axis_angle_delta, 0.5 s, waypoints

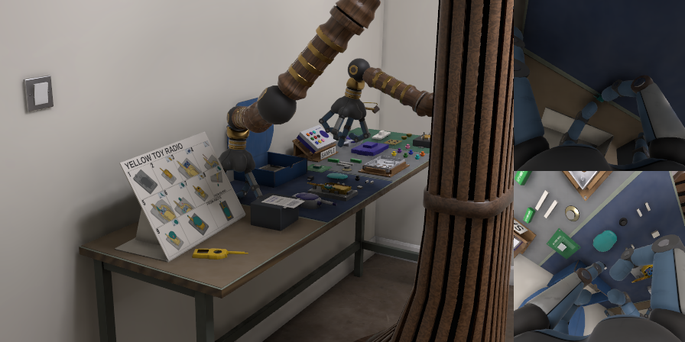R 489 -343 139, 20 7 -98, -9 99 5, 14, tips 0 0 179, 35 0 132, 0 34 132, -34 0 132. L 665 105 10, 2 11 -99, -18 -98 -11, 20, tips 0 20 163, 145 0 158, 0 -20 163, -142 0 161. Base. Camera -669 1949 783, 53 -80 -28, -83 -56 -1

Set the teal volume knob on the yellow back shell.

right position: 0.0 0.0 0.0; rotation: -0.62 0.78 0.04 0.1; gripper: 1.5; thumb: 0.0 0.0 -0.1; index: 0.0 0.0 0.0; middle: 0.0 0.0 0.1; ring: 0.0 0.0 0.0
left position: 0.0 0.0 -0.7; rotation: -0.92 -0.02 0.38 2.2; gripper: 2.0; thumb: 0.0 0.0 0.0; index: 0.0 0.0 0.0; middle: 0.0 0.0 0.0; ring: -0.4 0.0 -0.4
base: 0.0 0.0 0.0
